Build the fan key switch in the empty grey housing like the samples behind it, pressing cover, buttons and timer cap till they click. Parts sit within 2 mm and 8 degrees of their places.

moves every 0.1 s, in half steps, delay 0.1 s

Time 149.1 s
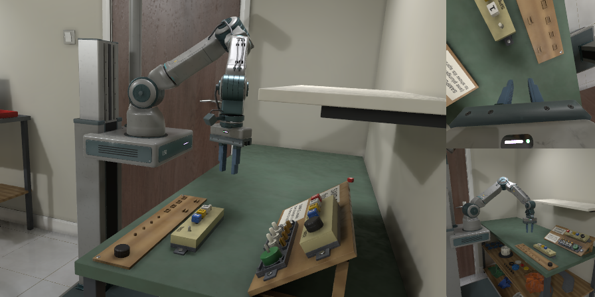C512 R507567491501600502416500555031e503463567

R488496611509432496500e457440552
R496498617510422498500e457446552
R515502616512416499500e464458549
R533504607513412502500e474472543
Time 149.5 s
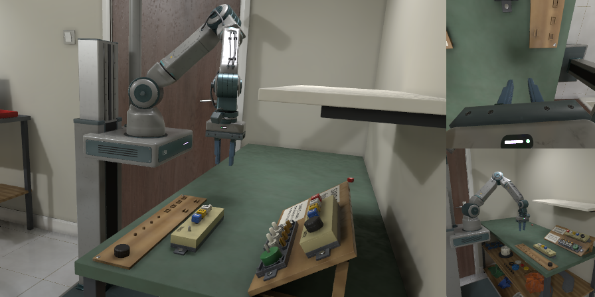C512 R505567510502600507401501517031e496454575

R553506594513410502500e491490536
R565508583512410504500e504502531
R572508570511410505500e516514526
R575510561512410508500e522524523
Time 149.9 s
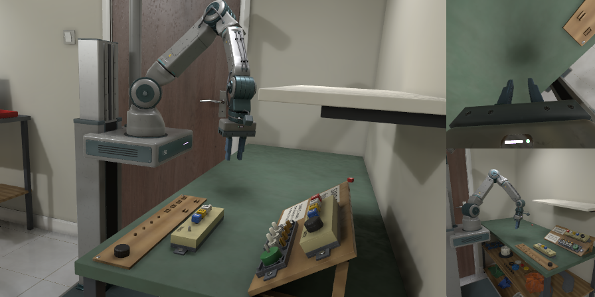C512 R514568530494599513410501456031e493450583

R580508550509408509500e528532521
R581510544508408511500e532536521
R582508537505408512500e535538520
R582510533503410511500e535542520
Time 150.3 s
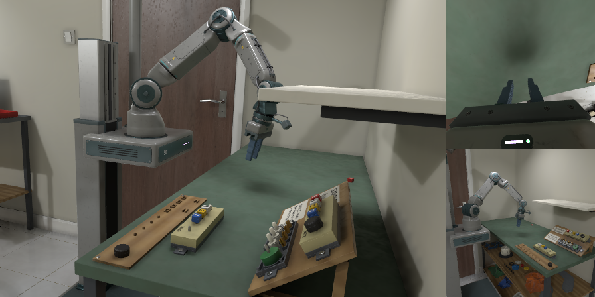C512 R529569542480597510455500411031e498456588

R585510528501410512500e533544524
R587510524501408512500e533548524
R589510523498408513500
R590510521495410511500
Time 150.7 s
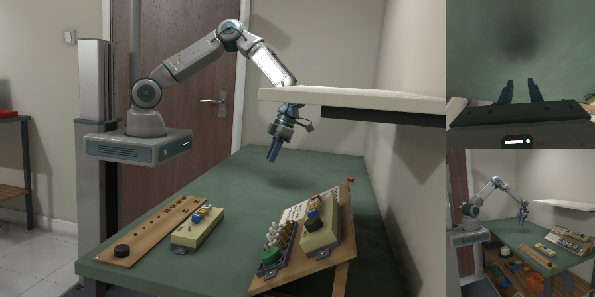C512 R546571548469595495517500402031e505465592

R593510521493410510500
R596510518494408508500
R599510517492408507500
R603510519488408505500e515540528
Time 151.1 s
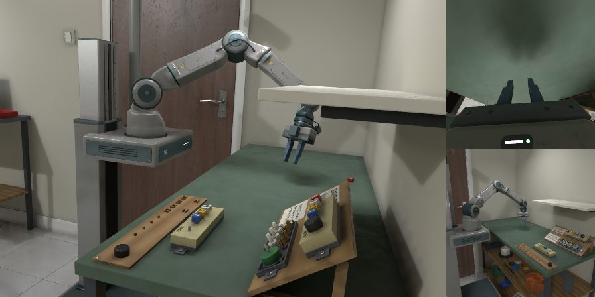C512 R567574553475592469578501438031e511476598

R606510521487410503500e515540528
R611512521488410501500e514536521
R616512519489410499500
R621514523487412498500
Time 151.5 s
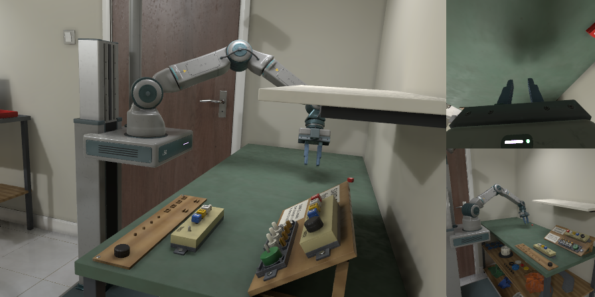C512 R589576557498588453600500496031e514484602

R622516524488416496500
R621518526489420495500
R609518520492432494500
R592518518494446495500
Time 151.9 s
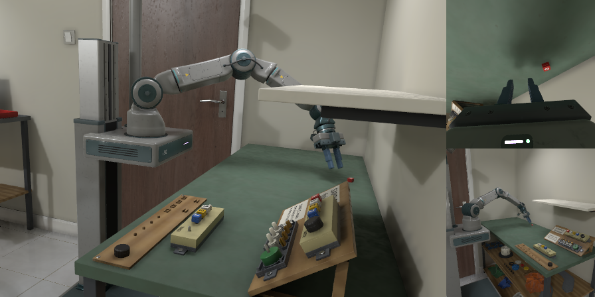C512 R610579562524585453589500545031e517491599

R563518512498464495500
R539516507500478496500
R517508502
hold
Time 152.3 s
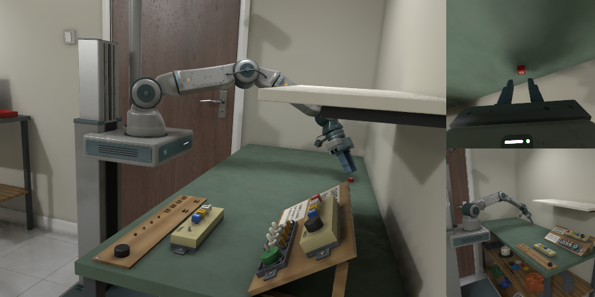C512 R624582565539582459573499569031e520499594

hold
hold
R500514500500498500500
R500530500500494500500
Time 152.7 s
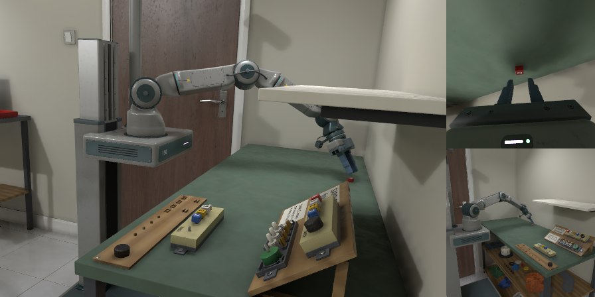C512 R625582565540582460572499569031e520499594

R498536499
R498528499
R498516499
hold
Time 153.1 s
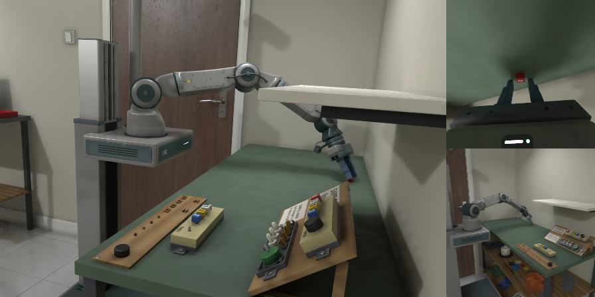C512 R624588565541582461570499571031e521502594

hold
hold
hold
R499500502500500500478
hold
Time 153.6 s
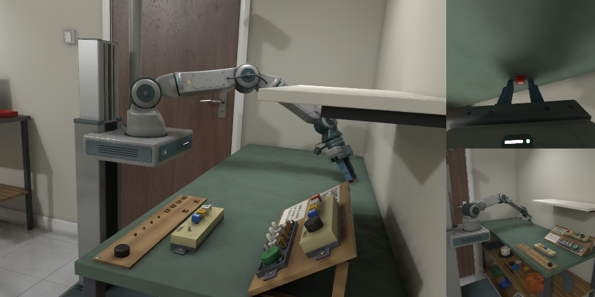C512 R624589565541582461570499571029e521503594

hold
hold
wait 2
R501492498
R501478498
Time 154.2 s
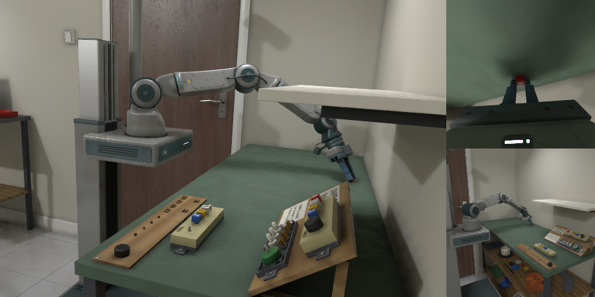C512 R624589565541582461570499571017e521502594

R500458500
R499440502
R491440495
R481454484500504500500
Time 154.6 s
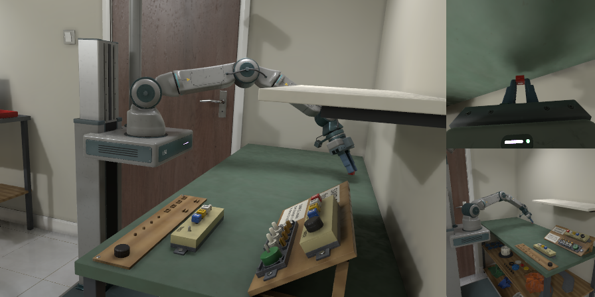C512 R625580565542582461570499571017e520498594

R458472463500508500500
R433480443500512500500e476434508
R412482426500516500500
R401486418500520500500
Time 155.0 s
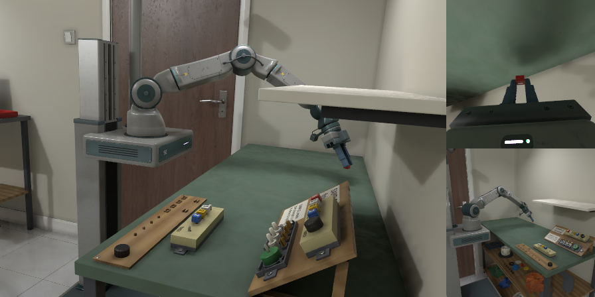C512 R615574557540582459574498567017e516486594

R399492417499524502500
R397494416499526502500
R399494417499526502500
R398494414500526500500
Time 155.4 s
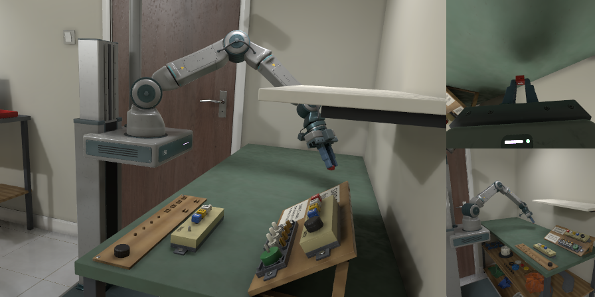C512 R592572538531582452585499552017e509471593

R398496414500528500500
R397498416500528500500
R396498418499528502500e488480487
R397498416499530502500e490484484
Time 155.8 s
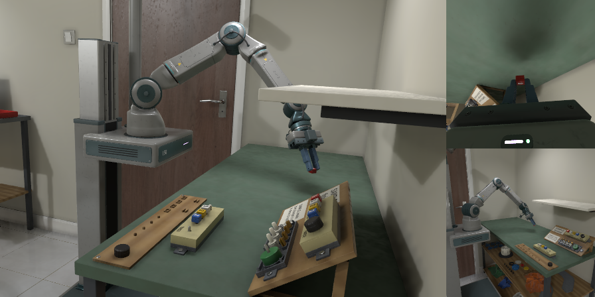C512 R575572522523582447593498538017e506467591

R399498417500530500500e492486476
R399500417500530500500e493488470
R396500418502530501500e495490466
R398500419502530501500e495492461
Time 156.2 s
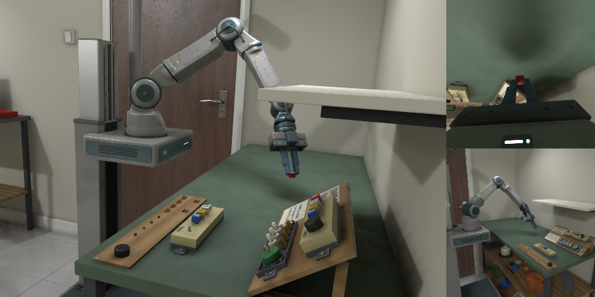C512 R554572505511582444598499518017e504463587

R398500419500528500500e494494454
R396502418499528502500
R396502418499528502500
R399504417500526500500
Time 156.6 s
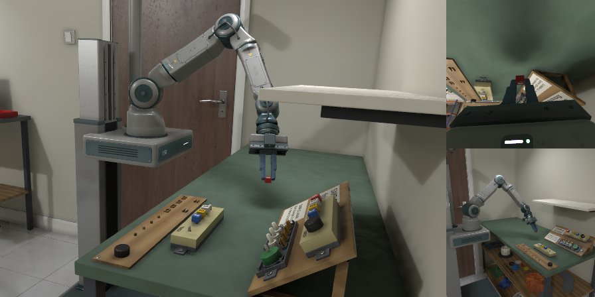C512 R531572486498582443600499495017e503462575

R399504417500524500500
R398506419500524500500
R399506421500522500500
R402508423500520500500
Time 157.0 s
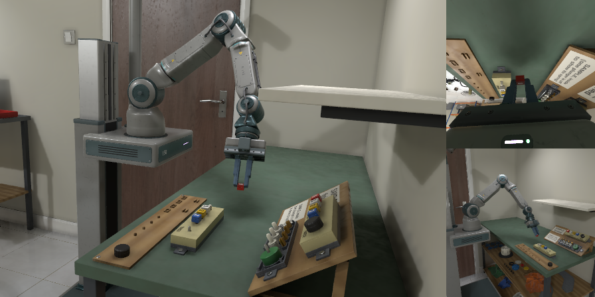C512 R513573471490582444598499480017e501461565

R414510431500516500500
R432514445500512500500
R456516464500508500500
R480520483
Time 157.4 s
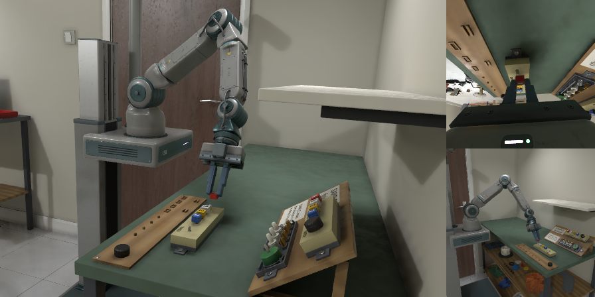C512 R496576457484582446595499470017e497463549

R496516495
R500510500
hold
hold
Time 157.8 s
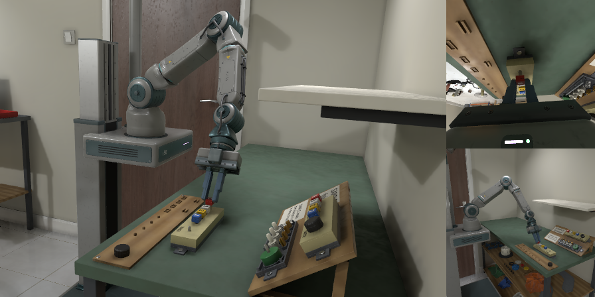C512 R496578457484582446595499470017e498465548

hold
R502502501
R503504499
R503508499
R500508500
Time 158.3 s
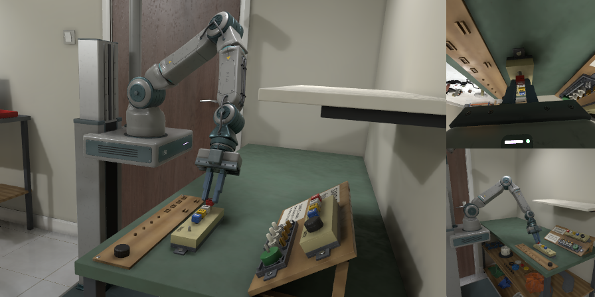C512 R496579457484582446595499470017e498465548

R500510500
R500510500
hold
hold
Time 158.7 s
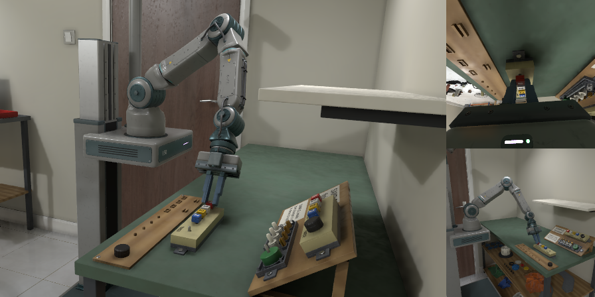C512 R496580457484582445595499469017e499467548

R499508497
R499512497
R499516497
R500520496
hold
